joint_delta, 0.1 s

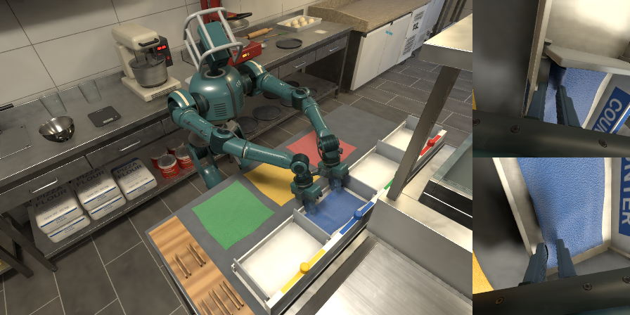R joints 90 2 -105 36 -88 65 126, 689 -78 34, 32 0 -95, 95 1 32, 16. L joints 88 4 -100 38 -94 66 126, 689 86 31, 33 -1 -94, 94 0 33, 16. Torso joints 354. Base. Camera 1043 -642 876, -62 43 -65, 63 77 -9

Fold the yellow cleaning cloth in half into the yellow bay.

R502504500508499500503500 L501500500501500501501500 B500500500
